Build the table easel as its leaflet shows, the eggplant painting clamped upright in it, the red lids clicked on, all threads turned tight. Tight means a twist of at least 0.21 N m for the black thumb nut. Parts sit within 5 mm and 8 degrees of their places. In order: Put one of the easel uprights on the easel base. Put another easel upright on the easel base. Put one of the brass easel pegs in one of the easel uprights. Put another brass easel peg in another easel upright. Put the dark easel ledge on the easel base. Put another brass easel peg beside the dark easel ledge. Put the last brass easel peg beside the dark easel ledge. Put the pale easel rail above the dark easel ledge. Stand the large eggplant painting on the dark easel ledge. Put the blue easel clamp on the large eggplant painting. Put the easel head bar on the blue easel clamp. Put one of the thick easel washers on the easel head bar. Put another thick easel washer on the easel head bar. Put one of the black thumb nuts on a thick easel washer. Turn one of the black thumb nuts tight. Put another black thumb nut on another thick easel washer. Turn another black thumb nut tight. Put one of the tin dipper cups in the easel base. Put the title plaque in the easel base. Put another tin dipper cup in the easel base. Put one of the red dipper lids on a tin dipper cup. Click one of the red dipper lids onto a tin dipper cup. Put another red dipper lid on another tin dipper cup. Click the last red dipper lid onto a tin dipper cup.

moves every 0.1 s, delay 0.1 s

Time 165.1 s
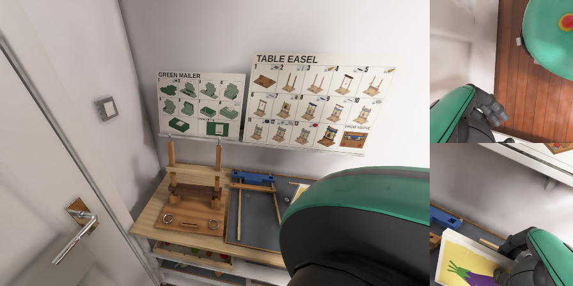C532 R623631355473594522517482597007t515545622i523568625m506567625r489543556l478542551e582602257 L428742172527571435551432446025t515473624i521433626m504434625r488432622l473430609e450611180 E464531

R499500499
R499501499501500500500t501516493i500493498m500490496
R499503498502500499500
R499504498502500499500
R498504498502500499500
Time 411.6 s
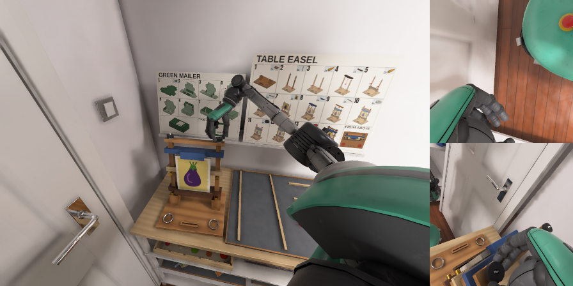C532 R504573377504599484408498461023t515527624i524566625m506563625r490540564l479540558e563551330 L428742172527571435551432446025t515473624i521433626m504434625r488432622l473430609e449611180 E464531

R500500500500511498500t501511497i499494498m500495498r500500497l500500498
R501500500500531495500t501512497i499493498r500500497l500500498
R501499500499545493500t501513497m500495498r500500497l500500498
R501499499499549492500t502514496i499492498m500494498r500500497l501501498
R500499499499549491500t502516496i499491498m500493498l501501498e531489486
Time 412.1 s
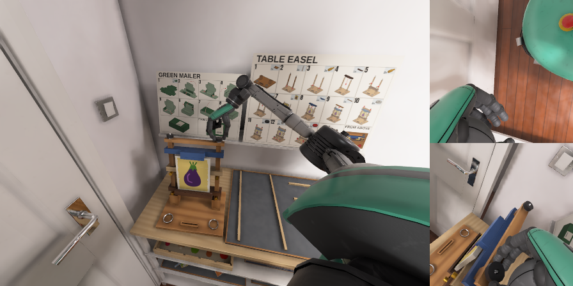C532 R504573377504598480402508517022t514528624i524566625m506563624r490540560l479540555e577551325 L428742172527571435551432446025t515473624i521433626m504434625r488432622l473430609e449611180 E464531

R499499500499549491500t503517495m500492497r500501497l500501498
R499499500499550491500t503518495i499490497l500500498
R499499500499550491500l500500498
R500499500499550491500r500501499l500501498
R499499500499550491500t504519494
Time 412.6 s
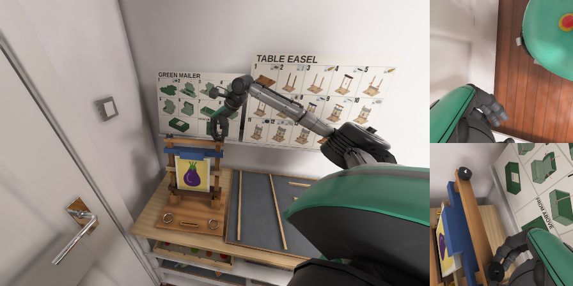C532 R504573377500597475457523587021t514528624i524565625m506562625r490541557l479541551e582547322 L428742172527571435551432446025t515473624i521433626m504434625r488432622l473430609e450611180 E464531

R499498500499550490500
R499498500499550490500r499501499
R498498500500539492500e472500513
R498498501500519496500
hold
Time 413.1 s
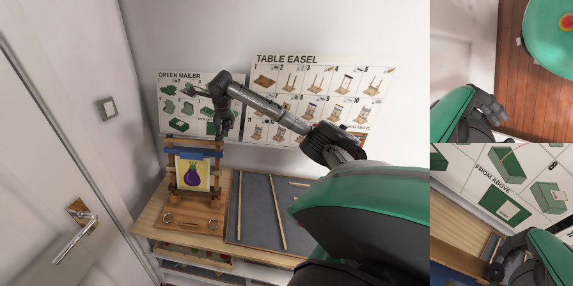C532 R504573376495597475528525593021t513528624i524564625m506562625r490542556l478542551e571548328 L428742172527571435551432446025t515473624i521433626m504434625r488432622l473430609e450611180 E464531

Rt507519495r500501500
hold
Rt503510498i499495499m500496499
Rt499500500i500499500m500501500r500499500
Rt499499500i500501500
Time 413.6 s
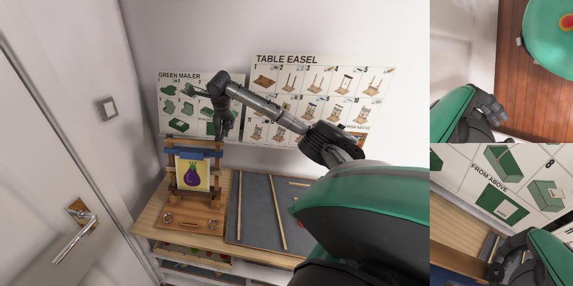C532 R504573377495597475529525593023t513527624i524565625m506563625r490543556l478542551e571548328 L428742172527571435551433446025t515473624i521433626m504434625r488432622l473430609e449611180 E464531

Ri500502500m500502500
Rt501499500i500503500m500502500
Rt501498500i500503500m500503500
Rt501499499
Rt501499499
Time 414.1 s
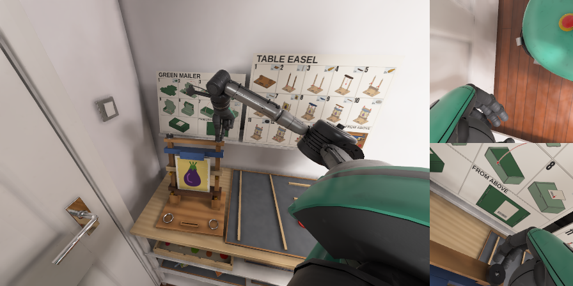C532 R504572377495597475528525593030t512523624i525568625m506567625r490542556l478542551e571548328 L428742172527571435551432446025t515473624i521433626m504434625r488432622l473430609e450611180 E464531

hold
hold
R500500500500489502500
R500500500500470505500t500501500
R500500500501456508500t501501501m500502500r500499502l500499501
R500500499501451510500r500500504l500499503
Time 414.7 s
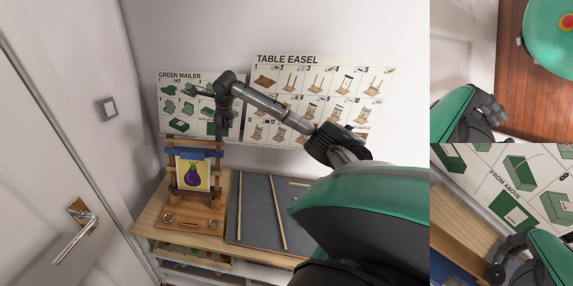C532 R504572377499597474490525596030t513523624i525569625m506568625r490542556l478542551e578548325 L428742172527571435551432446025t515473624i521433626m504434625r488432622l473430609e450611180 E464531

R500500499501450510500i499501500r500499503l501497504
R500500500501450510500t501500500r500499506l501498505
R499500501501450510500l500500503
R499500500501450510500t501500500r500500504l500500503
R499501500501450510500r500500502
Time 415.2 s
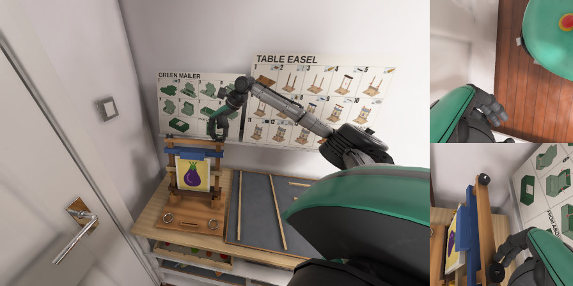C532 R504572377503597478413514548031t514524624i524569625m506569625r490540564l478539557e581549322 L428742172527571435551432446025t515473624i521433626m504434625r488432622l473430609e449611180 E464531

R500501500501451509500r500500502e476507512
R500500500501451509500l501500502
R500499500501450510500
R499499500501461508500
R499499499501481503500
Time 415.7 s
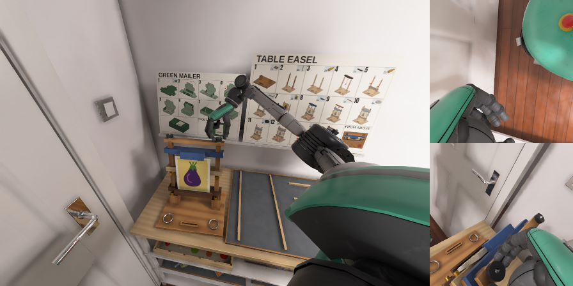C532 R504572377502599484406496465031t515524624i524570625m506569625r490540566l479539559e565551329 L428742172527571435551432446025t515473624i521433626m504434625r488432622l473430609e449611180 E464531

R501500499
hold
R501500500500500500500
hold
hold
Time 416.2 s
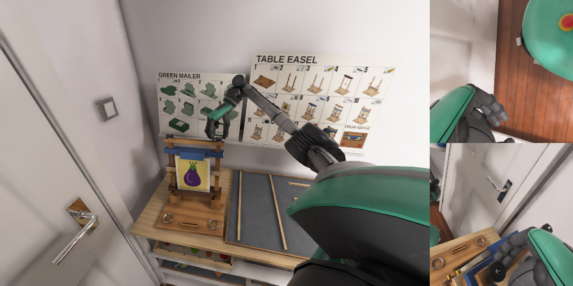C532 R504573377503599484408496461031t515524624i524570625m506569625r490540566l479539559e564551330 L428742172527571435551432446025t515473624i521433626m504434625r488432622l473430609e449611180 E464531

Rt500505500i500496500m500495500
hold
Rt500505500i500495500m500495500
Rt500501500i500499500m500499500
Rt501509498i499496499m500497499r500500499l500500499
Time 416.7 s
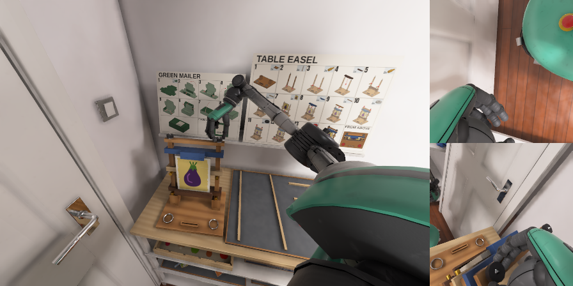C532 R504572377503599484408497461025t515526625i524567626m506565626r490540566l479539559e564551330 L428742172527571435551432446025t515473624i521433626m504434625r488432622l473430609e449611180 E464531

Rt502517495i499493498m500494497r500500497l500500497
Rt502521493i499491497m499491496
Ri499491497r500500497l501500497
R500499500499511498500t502520494i499489497m500491497r500500497l501501498
R499500501499531494500l501501498
R499500501499545491500r500500497l500500498e538497485
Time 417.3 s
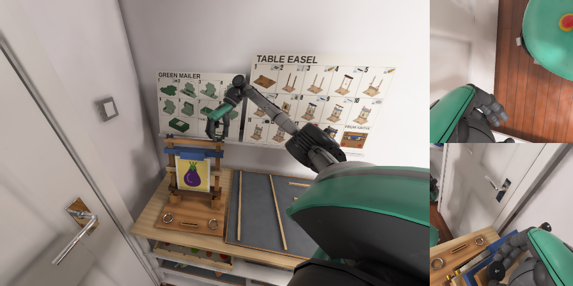C532 R504573377504598483404499473022t514529624i525566625m506564625r490540561l479540555e569552328 L428742172527571435551432446025t515473624i521433626m504434625r488432622l473430609e449611180 E464531

R500500500499549491500
R500500500499550491500r500501497l500500498
R499499500499550491500
R499499500499550491500
R499499501499550491500t505520494r500501498l500501499
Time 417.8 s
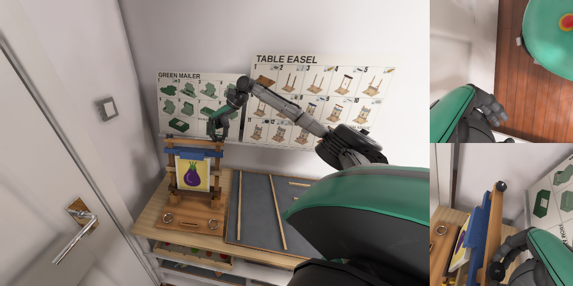C532 R504573377503597477421516559022t513528624i525565625m507564625r490541558l479540553e583548322 L428742172527571435551432446025t515473624i521433626m504434625r488432622l473430609e449611180 E464531

R499499501499550491500
R499499501499550491500
R499499501499550491500r499501499l500501499e477500513
R498499501499550490500
R498498501499539492500
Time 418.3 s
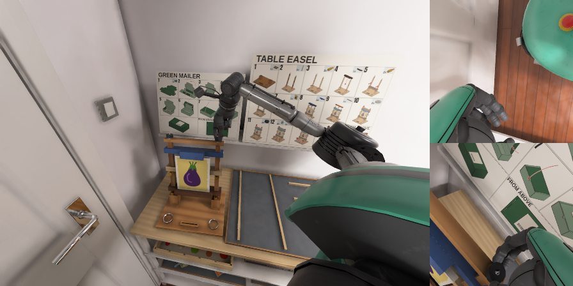C532 R504573377496597475503526597022t513528624i525565625m507564625r490542556l478541551e574548326 L428742172527572435551433446025t515473624i521433626m504434625r488432622l473430609e449611180 E464531

R498498501499519496500t507521494i497491498r500501500
hold
hold
Rt506516496i499493498m499493498
Rt501506499i500497499m500498499
